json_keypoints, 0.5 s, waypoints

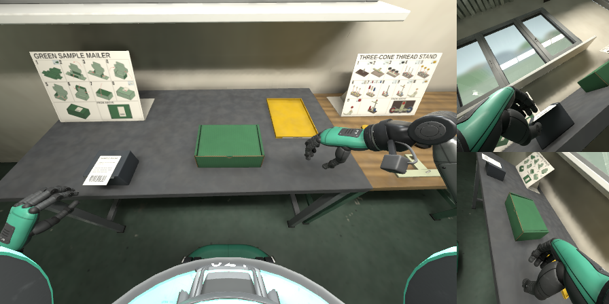R 377 -266 930, 0 1 -100, 70 71 0, 34, tips 15 22 124, 21 72 125, 4 71 125, -12 72 122, -27 74 109. L 282 457 866, 80 -30 -52, -49 18 -85, 21, tips 15 -30 123, 21 -66 125, 4 -67 125, -12 -68 122, -27 -70 109. Base. Head 0 47. Camera 124 0 1307, 60 0 -80, 0 -100 0
{"right": {"points": [376.8, -267.0, 1050.5, 357.9, -285.5, 930.4, 395.8, -247.3, 930.6], "thumb": [14.9, 22.5, 124.4], "index": [21.3, 71.6, 125.5], "middle": [3.9, 70.9, 125.2], "ring": [-12.1, 71.8, 121.6], "little": [-27.0, 73.8, 109.0]}, "left": {"points": [186.5, 493.3, 928.5, 272.0, 460.8, 848.2, 292.3, 453.6, 883.4], "thumb": [15.5, -30.3, 123.4], "index": [20.8, -65.5, 124.9], "middle": [4.1, -67.4, 125.0], "ring": [-12.1, -68.4, 121.5], "little": [-27.2, -70.4, 109.2]}, "base": [0.0, 0.0, 0.000], "head": [0.000, 0.819]}

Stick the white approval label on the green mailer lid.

{"right": {"points": [376.8, -267.0, 1050.4, 357.8, -285.6, 930.3, 395.9, -247.2, 930.5], "thumb": [15.0, 21.7, 124.2], "index": [21.2, 71.7, 125.5], "middle": [3.8, 71.2, 125.3], "ring": [-12.2, 71.7, 121.6], "little": [-27.1, 73.6, 109.0]}, "left": {"points": [238.7, 476.0, 909.4, 330.2, 441.3, 837.2, 347.0, 435.4, 871.8], "thumb": [15.3, -30.2, 123.2], "index": [20.8, -65.5, 124.7], "middle": [4.1, -66.3, 125.8], "ring": [-12.1, -62.6, 121.5], "little": [-27.1, -64.6, 109.2]}, "head": [0.000, 0.818]}
